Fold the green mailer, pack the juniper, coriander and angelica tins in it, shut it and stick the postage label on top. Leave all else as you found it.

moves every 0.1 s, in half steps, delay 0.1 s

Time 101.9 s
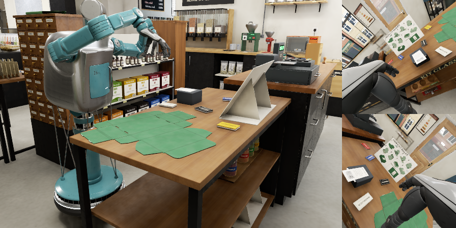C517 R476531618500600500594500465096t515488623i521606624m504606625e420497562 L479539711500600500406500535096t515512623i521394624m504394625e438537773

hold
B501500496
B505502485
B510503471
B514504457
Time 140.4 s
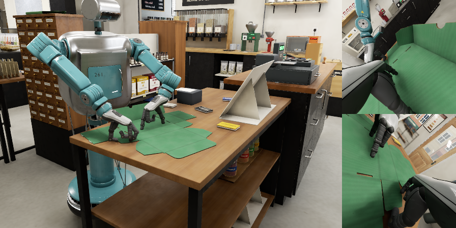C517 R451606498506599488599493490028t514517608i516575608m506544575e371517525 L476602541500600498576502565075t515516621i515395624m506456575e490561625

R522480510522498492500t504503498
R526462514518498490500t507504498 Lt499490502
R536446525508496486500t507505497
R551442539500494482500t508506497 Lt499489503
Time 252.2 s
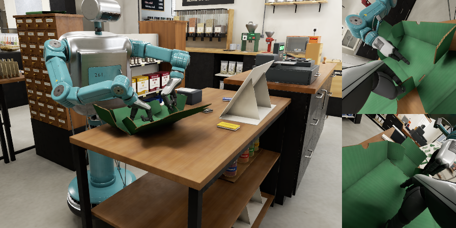C517 R465603539500600498582501557073t516488622i518609623m506544574e381569543 L499586553528596495575481563000t516459623i517447624m506455562e510537639

L476522524e508510520
L480528522e506512518
Ri496501499 L484534520e504514514
L488536516e504514512
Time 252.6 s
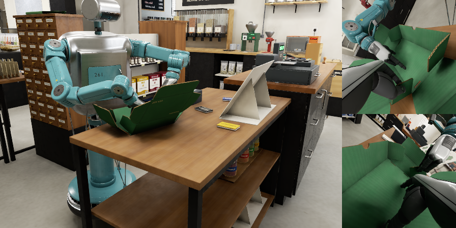C517 R465603540500600498582501557073t515488622i517609623m506544574e381569543 L494588558528596494575482564000t516459623i517447624m506455562e512538643

Ri496500499 L494534512e502514508
Ri496500499 Lt501476489i505523488e500510504
Rt504504501i496499499
hold
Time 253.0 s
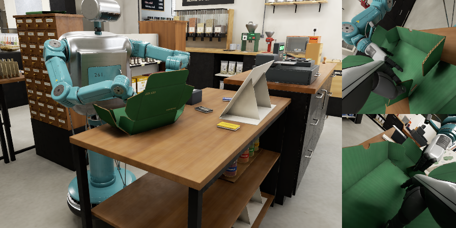C517 R465603540500600498582502557073t515488622i516609622m506544574e381569543 L492590560528596494575482563000t516459623i517448624m506455562e512539645

Rt505504501
hold
hold
Rt505504501i497499499
Ri497499499
Ri497499499
hold
hold
Ri497499499
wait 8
Ri498499500
hold
hold
hold
hold
hold
Ri498498500
Lt500476489
hold
R496542494i497498500
hold
hold
hold
hold
hold
hold
hold
Ri497499499
hold
hold
hold
L500528512504494500500
L496532524504490500500
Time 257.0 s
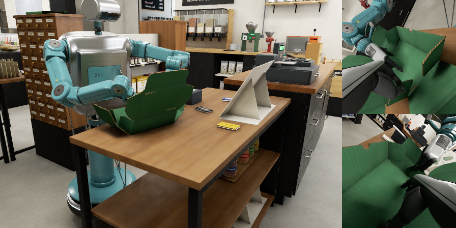C517 R465603540500600498582501557073t515488622i515608623m506544574e381569543 L492590560528596495575482564000t516460623i517448624m506455562e512539645

L496534522
R494538496 L498528510
R486522502504500500500i497499499 L498526504
R480500508506496500500 L500526504
